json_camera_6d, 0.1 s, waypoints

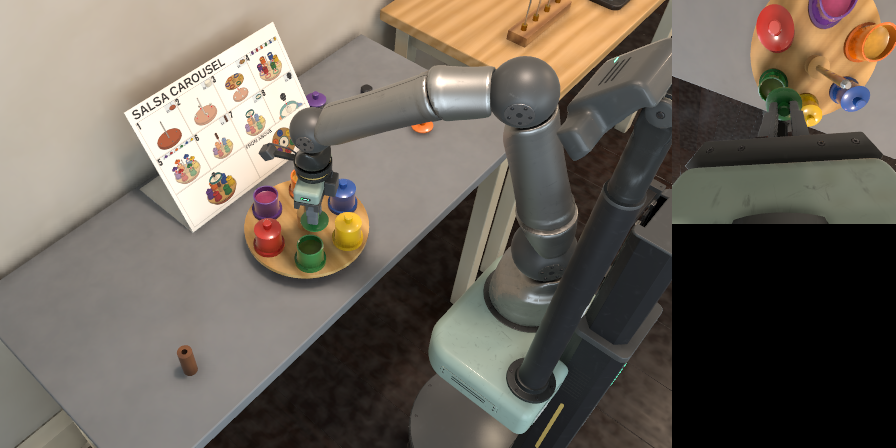R -42 -20 1340, -1 62 78, 22 -76 61, 17. Base. Camera 1203, 0 -63 -78
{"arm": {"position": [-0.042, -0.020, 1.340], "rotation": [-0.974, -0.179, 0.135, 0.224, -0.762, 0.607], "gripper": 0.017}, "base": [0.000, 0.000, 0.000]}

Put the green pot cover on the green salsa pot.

{"arm": {"position": [-0.052, 0.003, 1.340], "rotation": [-0.976, -0.174, 0.130, 0.217, -0.762, 0.610], "gripper": 0.000}, "base": [0.000, 0.000, 0.000]}
